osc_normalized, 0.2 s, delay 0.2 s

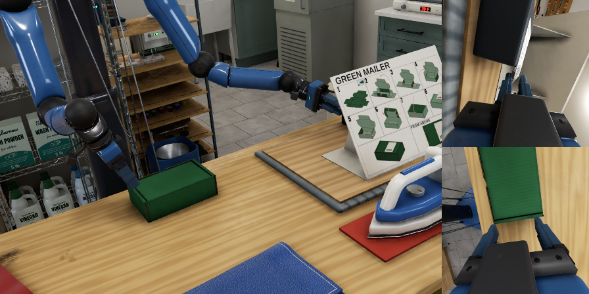R 516 -132 1027, 1 34 -94, 100 -3 0, 80. L 566 615 1010, 95 19 -26, 26 5 96, 18. Base. Camera 1598 -450 1624, -78 44 -44, 54 84 -11

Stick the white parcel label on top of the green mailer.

[0.000, 0.000, 0.000, 0.000, 0.000, 0.000, -0.70, 0.000, 0.000, 0.000, 0.000, 0.000, 0.000, 1.00, 0.000, 0.000, 0.000]
